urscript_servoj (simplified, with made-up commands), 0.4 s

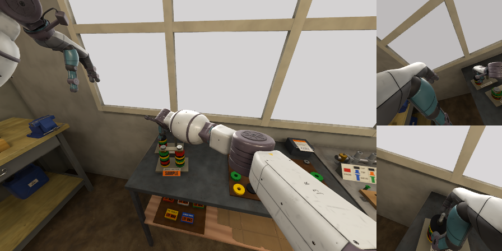R joints 94 -4 -88 51 48 -55 78, 909 266 119, 4 29 -96, 99 -11 1, 40, tips 22 17 146, 22 99 147, 9 54 93. L joints 93 63 -36 102 66 -104 34, 669 461 530, 0 0 -100, -99 -17 0, 119, tips 22 14 152, 30 -130 154, 6 -130 154. Torso joints 523. Base. Camera 173 9 661, 85 9 -52, 10 -99 0
right: servoj([1.6476, -0.0619, -1.5441, 0.8933, 0.8452, -0.9633, 1.3658])
right: rq_move(170)
right: set_thumb([0.022, 0.017, 0.146])
right: set_index([0.022, 0.099, 0.147])
right: set_middle([0.009, 0.054, 0.093])
left: servoj([1.6304, 1.1053, -0.6208, 1.7862, 1.1566, -1.8159, 0.5891])
left: rq_move(0)
left: set_thumb([0.022, 0.014, 0.152])
left: set_index([0.030, -0.130, 0.154])
left: set_middle([0.006, -0.130, 0.154])
set_torso([0.523])
set_base([0.000, 0.000, 0.0000])

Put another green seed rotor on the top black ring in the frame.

right: servoj([1.7230, 0.0580, -1.5255, 1.0903, 0.9068, -1.0484, 1.3646])
right: rq_move(190)
right: set_thumb([0.022, 0.025, 0.144])
right: set_index([0.023, 0.091, 0.146])
right: set_middle([0.009, 0.054, 0.092])
left: servoj([1.6311, 1.1015, -0.6235, 1.7871, 1.1537, -1.8181, 0.5916])
set_base([0.000, 0.000, 0.0001])
